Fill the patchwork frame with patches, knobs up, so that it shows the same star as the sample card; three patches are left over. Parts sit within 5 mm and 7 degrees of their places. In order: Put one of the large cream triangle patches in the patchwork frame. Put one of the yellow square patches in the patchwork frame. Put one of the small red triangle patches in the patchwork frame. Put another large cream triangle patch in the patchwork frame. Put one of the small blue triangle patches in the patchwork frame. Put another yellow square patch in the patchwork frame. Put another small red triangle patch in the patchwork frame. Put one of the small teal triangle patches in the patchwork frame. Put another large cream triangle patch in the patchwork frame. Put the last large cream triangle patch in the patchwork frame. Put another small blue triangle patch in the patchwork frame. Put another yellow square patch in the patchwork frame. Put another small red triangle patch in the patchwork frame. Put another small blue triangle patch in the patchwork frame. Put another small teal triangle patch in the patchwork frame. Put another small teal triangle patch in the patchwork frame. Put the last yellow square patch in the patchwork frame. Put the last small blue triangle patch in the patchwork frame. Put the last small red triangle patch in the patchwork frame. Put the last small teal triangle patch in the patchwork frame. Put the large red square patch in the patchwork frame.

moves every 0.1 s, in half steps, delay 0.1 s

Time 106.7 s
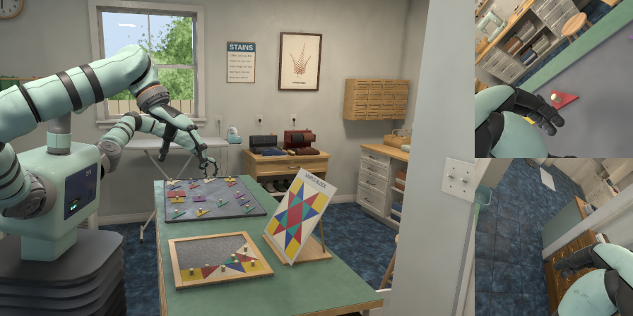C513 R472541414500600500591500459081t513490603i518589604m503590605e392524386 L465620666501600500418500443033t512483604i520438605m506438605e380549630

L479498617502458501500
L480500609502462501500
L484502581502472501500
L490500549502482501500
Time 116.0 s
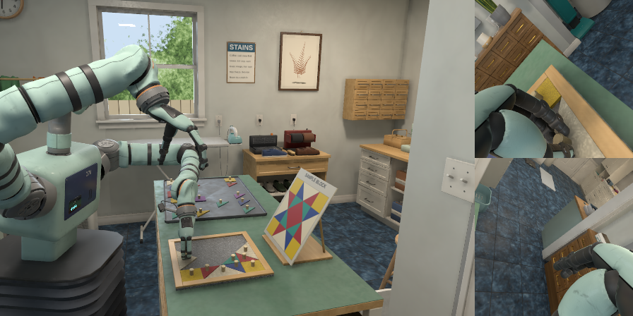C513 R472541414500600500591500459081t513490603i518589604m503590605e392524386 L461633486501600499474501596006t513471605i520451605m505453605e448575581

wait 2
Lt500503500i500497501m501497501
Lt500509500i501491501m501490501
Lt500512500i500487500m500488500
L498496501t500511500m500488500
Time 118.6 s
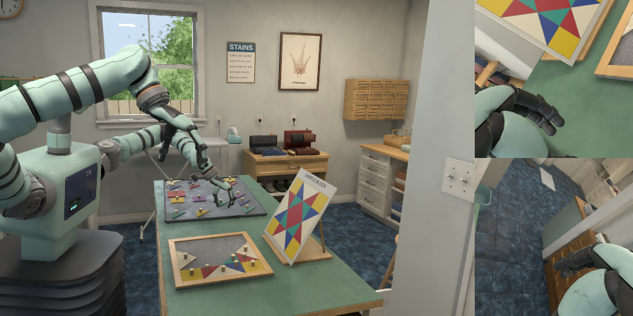C513 R472541414500600500591500459081t513490603i518589604m503590605e392524386 L488620563501600499400501509033t513483605i520438605m505438606e418559620

L495498627502434501500
L487498625502434501500
L479498625502434501500
L470498622502434501500
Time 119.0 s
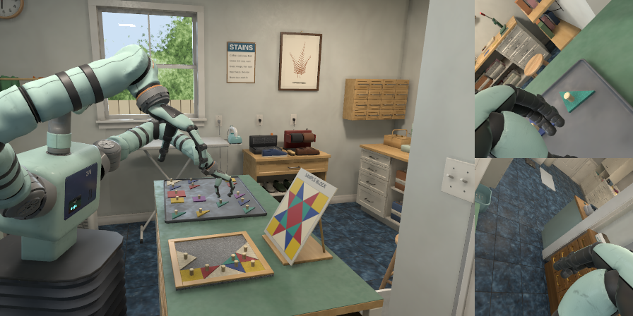C513 R472541414500600500591500459081t513490603i518589604m503590605e392524386 L487620588501600500406501466033t513483605i520438605m505438606e407556625

L462498620502434501500
L454498618502436501500
L447498616502436501500
L439498612501436502500
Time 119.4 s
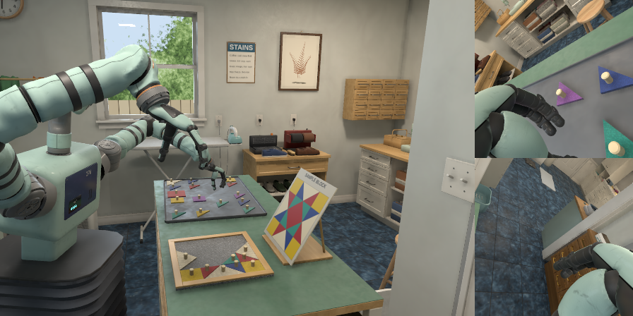C513 R472541414500600500591500459081t513490603i518589604m503590605e392524386 L477620618501600500439501421033t513483605i520438605m505438606e398554628

L432498608501436502500
L425498604500438500500
L420498600500438500500
L415496596501440502500
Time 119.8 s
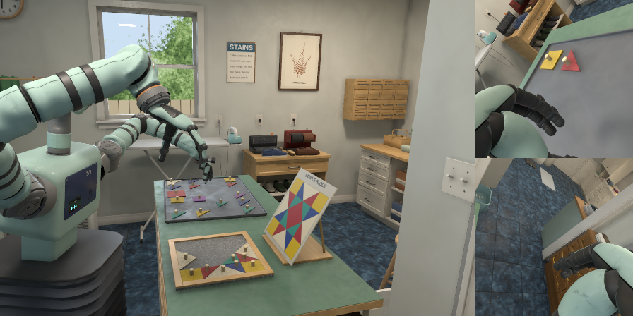C513 R472541414500600500591500459081t513490603i518589604m503590605e392524386 L462620642501600500482500402033t513483605i520438605m505438606e388551630

L412496591501442502500
L409498587501444502500
L403498585501446502500
L401498580500446500500e469496500
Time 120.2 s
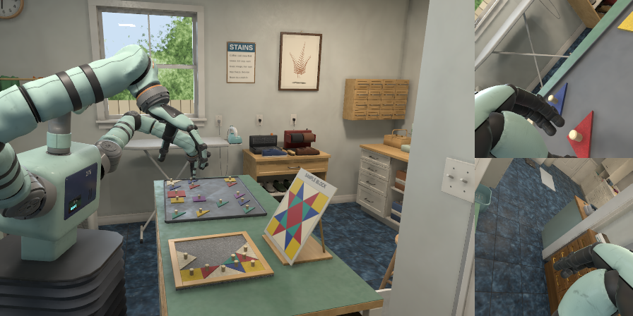C513 R472541414500600500591500459081t513490603i518589604m503590605e392524386 L445620660500600500521500402033t513483605i520438605m505438606e380549630

L398498575500448500500e471500500
L399500571502452501500
L403500564502456501500
L427498546499466502500
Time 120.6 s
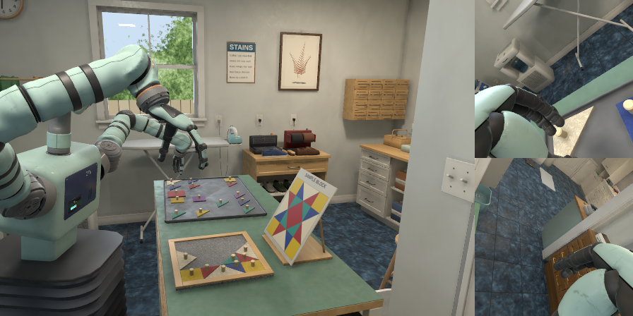C513 R472541414500600500591500459081t513490603i518589604m503590605e392524386 L421620679501600500561500421033t513483605i520438605m505438606e373547629

L453498528499478502500
L478498512
L493498502502498501500
hold
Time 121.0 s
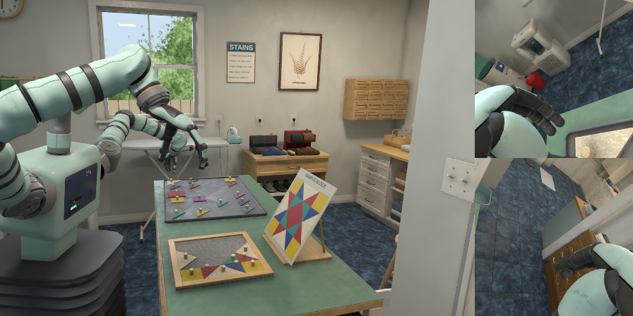C513 R472541414500600500591500459081t513490603i518589604m503590605e392524386 L412621685500600499571499430033t513483605i520438605m505438606e372547629

hold
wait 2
L499496496
hold
L499496496
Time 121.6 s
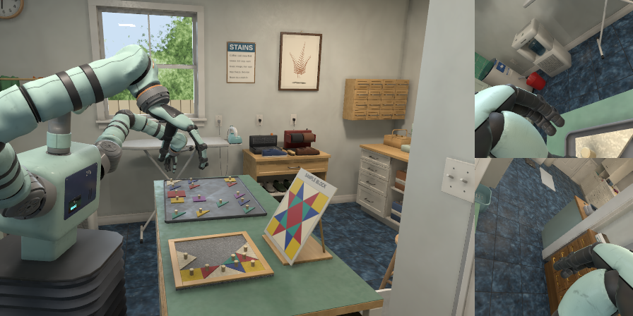C513 R472541414500600500591500459081t513490603i518589604m503590605e392524386 L412621685500600500571500430033t513483605i520438605m505438606e372547629

hold
hold
hold
L496520499t500493500i500505500m500506500
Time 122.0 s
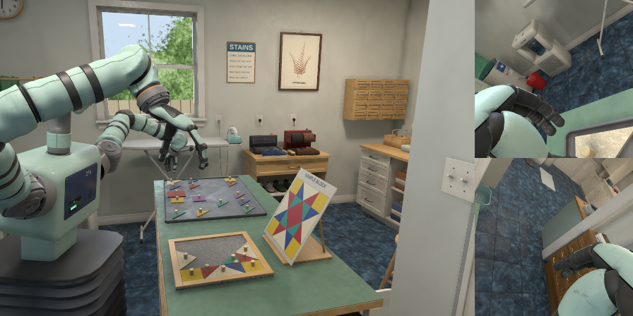C513 R472541414500600500591500458081t513490603i518589604m503590605e392524386 L412621684500600500571500430033t513483605i520438605m505438606e372547629

L496542499
L498544499m500506500
L498536499t500495499i500505500m500506499
L496526499t500495500i500504500m500506500
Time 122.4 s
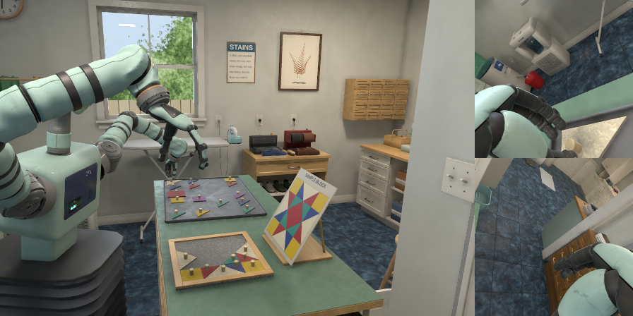C513 R473541414500600500591500459081t513490603i518589604m503590605e392524386 L412630684500600500571500430021t513477605i520443605m505444606e375548630

L497516497i500505500m500506500
L499504498t500497500i500505500m500505500
Lt500496500i500505500m500505500
Lt500495500i500505500
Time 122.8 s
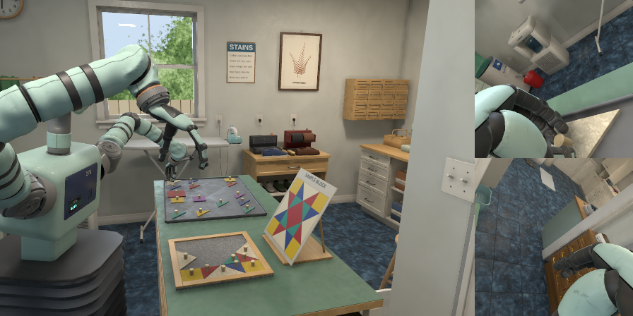C513 R472541414500600500591500459081t513490603i518589604m503590605e392524386 L412633684500600500571500430012t513473605i520448605m505450606e378549630

Lt500499500i499500500m500501500
Lt500499499i500500499m500501499
L496494499
L496480499t500498500i500501500m500502500
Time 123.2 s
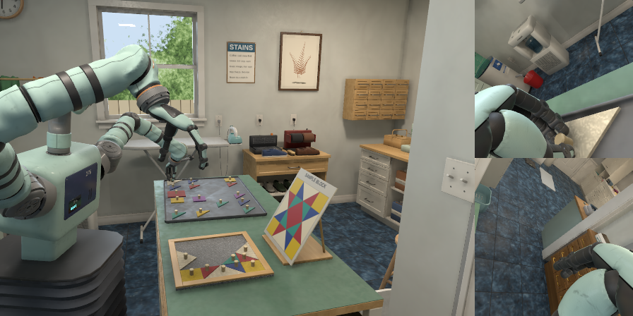C513 R472541414500600500591500458081t513490603i518589604m503590605e392524386 L412633684500600500571500430007t513471604i520450605m505452605e378550630

L499462498t500498500
L499446498m500501500
L499442498m500501499
L497462497
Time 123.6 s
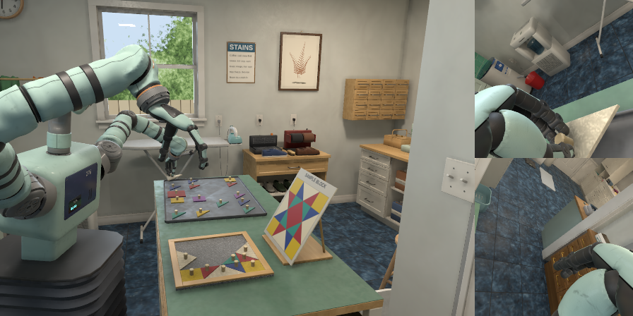C513 R472541414500600500591500458081t513490603i518589604m503590605e392524386 L412624684500600500571500430006t513471605i520451605m505453606e374547629

L496486499
hold
hold
L515490490500508500500
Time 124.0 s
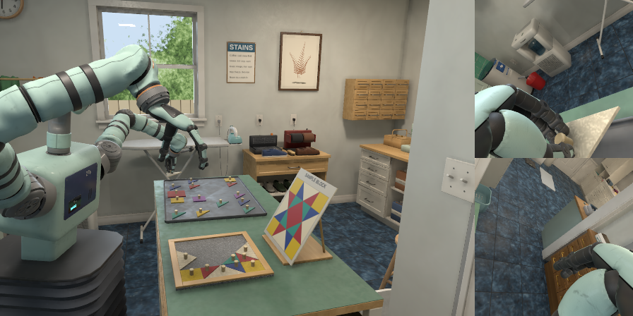C513 R472541414500600500591500458081t513490603i518589604m503590605e392524386 L412622685500600500571500430006t513471605i520451605m505453605e373546629

L534482476500520500500
L559480459500536500500e498504501
L585480443500550500500e503508503
L598486434500560500500
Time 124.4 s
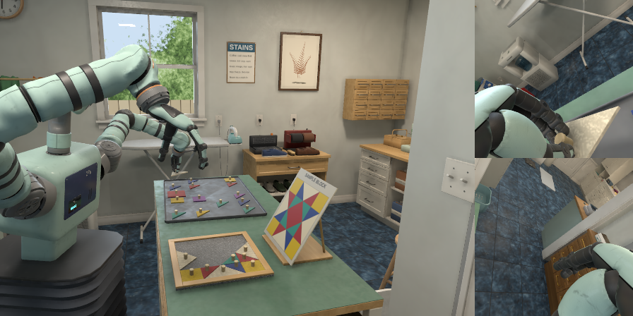C513 R472541414500600500591500458081t513490603i518589604m503590605e392524386 L420619680500600500559500420006t513471605i520451605m505453605e372546629

L597494428500564500500
L595496423501566498500
L591496420501566498500
L585496418500566500500
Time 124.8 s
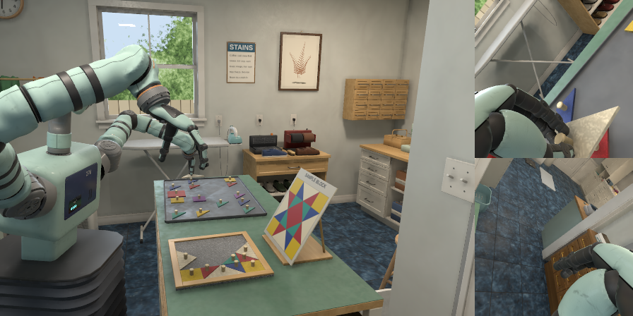C513 R473541414500600500591500458081t513490603i518589604m503590605e392524386 L442618664499600501515501401006t513471605i520451605m505453605e376548629

L582498415500566500500
L576498413499568498500
L571498412499568498500
L565496408499568498500
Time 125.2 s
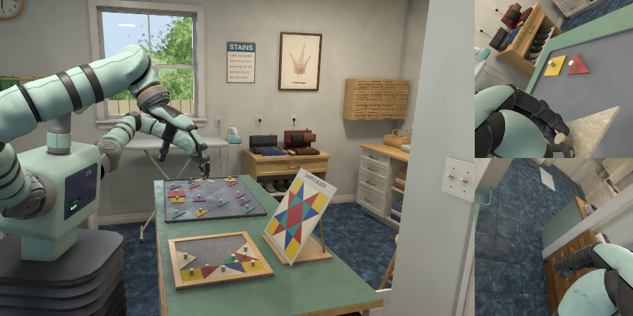C513 R473541414500600500591500459081t513490603i518589604m503590605e392524386 L462618643500600502459501409006t513471605i520451605m505453605e381549630

L560498407500568500500
L554498405500566500500
L548498403499566498500
L543496400499568498500
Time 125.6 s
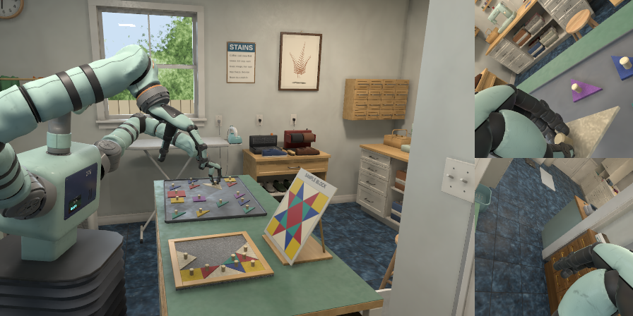C513 R472541414500600500591500458081t513490603i518589604m503590605e392524386 L476618623500600502419502441006t513471605i520451605m505453605e388551630

L537498398498568499500
L531498397498568499500
L525498395499568498500e540506491
L522496394499568498500
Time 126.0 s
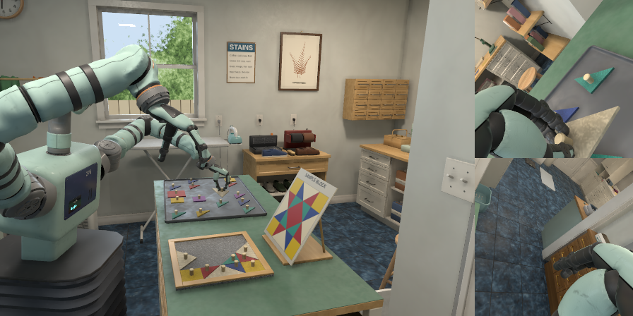C513 R472541414500600500591500458081t513490603i518589604m503590605e392524386 L484618600502600502401502489006t513471605i520451605m505453605e395553629

L516496390498566499500
L511498389498566499500
L505498387498568499500
L500498384498568499500
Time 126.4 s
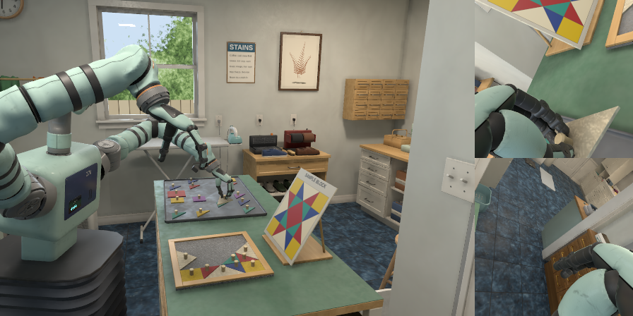C513 R472541414500600500591500458081t513490603i518589604m503590605e392524386 L488618579503600501406502533006t513471605i520451605m505453605e405555626

L494498382498566499500
L489498378498566501500e568520465
L485498377498568501500e571520456
L478498378496566499500e570524449
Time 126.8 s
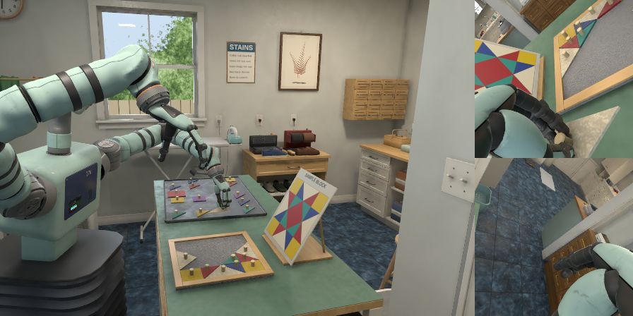C513 R472541414500600500591500458081t513490603i518589604m503590605e392524386 L486618549503600499440502580006t513471605i520451605m505453605e419559619

L474502378498564499500
L472516386498560501500
L471528398498552501500
L475530426498538499500
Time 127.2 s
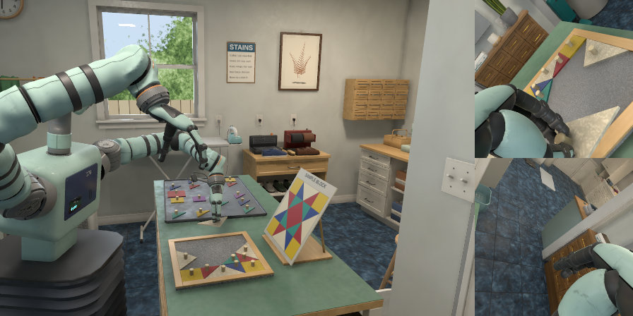C513 R473541414500600500591500458081t513490603i518589604m503590605e392524386 L481621523501600497483503599006t513471605i520451605m505453605e434565607

L483524456498522499500
L491512481498510499500
hold
hold
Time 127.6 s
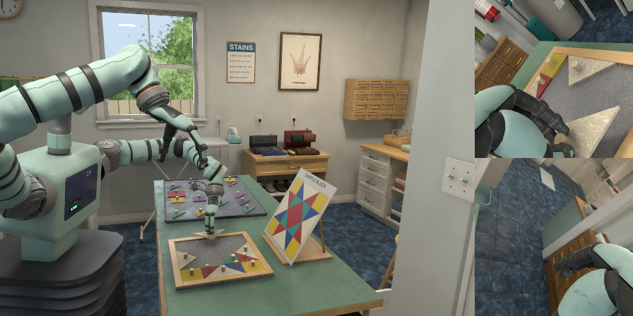C513 R472541414500600500591500459081t513490603i518589604m503590605e392524386 L478625514501600496499504600006t513471605i520451605m505453605e440571599

hold
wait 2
L498498501
L497498503
hold
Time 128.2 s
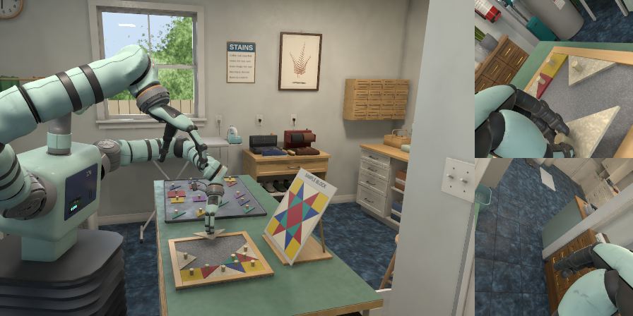C513 R472541414500600500591500458081t513490603i518589604m503590605e392524386 L478626514501600496498504600006t513471605i520451605m505453605e440571599

hold
hold
L499514502501502502500
L499528502501504504500
L499528502
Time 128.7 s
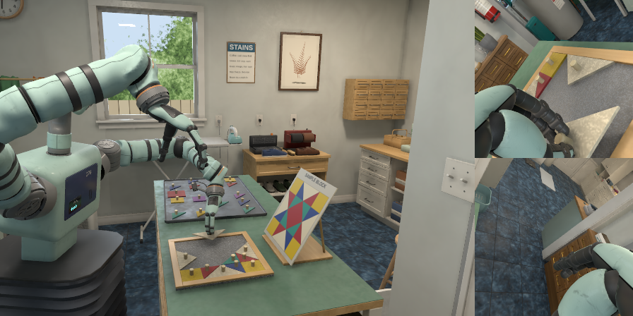C513 R472541414500600500591500459081t513490603i518589604m503590605e392524386 L478626515501600496499504600006t513471605i520451605m505453605e440572599

L499520502499500502500
L497512503
hold
L496498505
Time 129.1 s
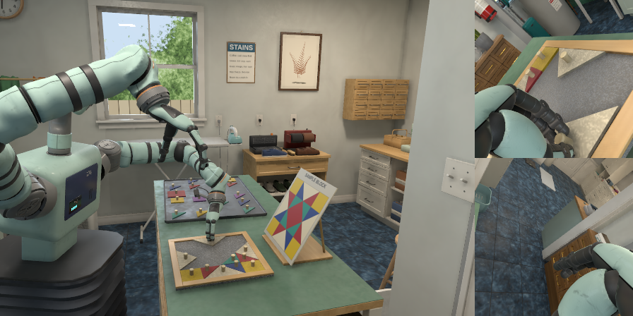C513 R473541414500600500591500459081t513490603i518589604m503590605e392524386 L479633515498600496500504600006t513471605i520451605m505453605e440576598

L496498505
hold
Lm500501500
L498498501
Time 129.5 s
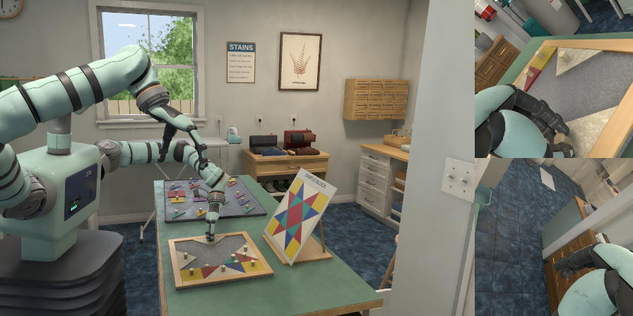C513 R472541414500600500591500458081t513490603i518589604m503590605e392524386 L478633516498600496500504600006t513470605i520451605m506453605e440576599

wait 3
L498500501t500499500
Lt500501500m500501500
L498498501i500499500m500499500
L498496501t500502500i500498500m500498500
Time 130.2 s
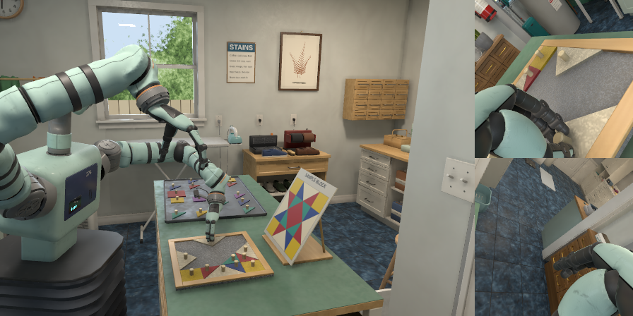C513 R472541414500600500591500459081t513490603i518589604m503590605e392524386 L478633516498600496500504600007t513471605i520450605m506453606e440576599

Lt500503500i500497500m500497500
L498494501t500504500i500496500m500496500
Lt500508500i500492500m500490500
L498490501t500511500i500490500m500488500
L498474499t500509500e500482500
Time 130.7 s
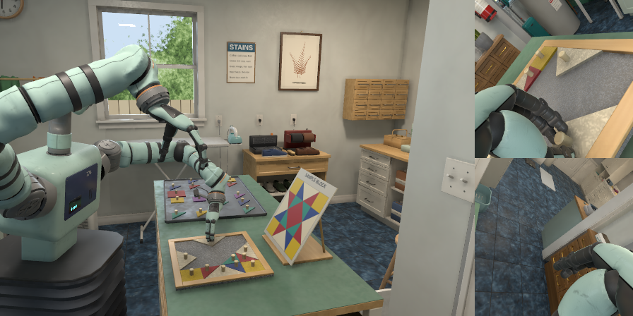C513 R472541414500600500591500459081t513490603i518589604m503590605e392524386 L478633516498600496500504600015t513475605i520446605m506448606e440576599

L499458502
L504460516500494500500
L509468534500484500500
L519468566500468500500
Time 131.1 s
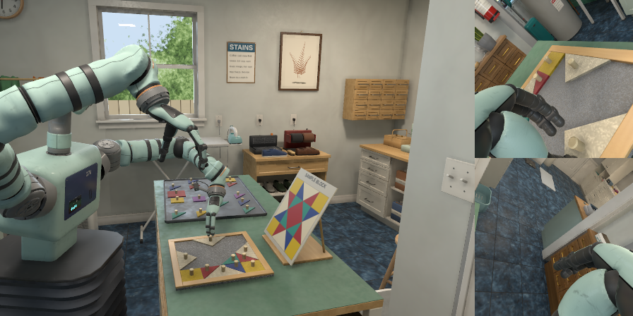C513 R472541414500600500591500459081t513490603i518589604m503590605e392524386 L479627516498600496499504600032t513483605i520438605m506438606e439571600

L529466597500454500500
L530478614502444501500
L526492620502438501500e439468553
L522496622500436500500e434468550
